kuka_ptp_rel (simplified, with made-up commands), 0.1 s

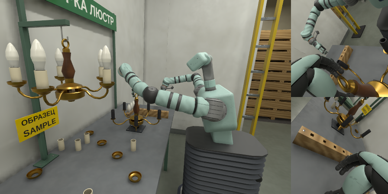R joints 75 110 -72 97 161 -70 -50, 462 -440 121, 0 0 -100, 50 87 0, 46, tips 13 10 105, 20 68 105, 5 68 106. L joints 108 29 -47 49 156 -125 -19, 572 3 263, 0 0 -100, 43 90 0, 44, tips 13 -11 104, 20 -68 106, 6 -68 105. Torso joints 155. Base. Camera 246 972 498, 25 -94 -24, -96 -26 2

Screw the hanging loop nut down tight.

R: PTP_REL {A1 0.03, A2 0.04, A3 0.04, A4 0.12, A5 -0.09, A6 0.04, A7 0.11}
R: GRIP(46.3)
L: PTP_REL {A1 -2.35, A2 2.41, A3 1.67, A4 6.64, A5 -6.50, A6 6.64, A7 6.25}
L: GRIP(44.4)
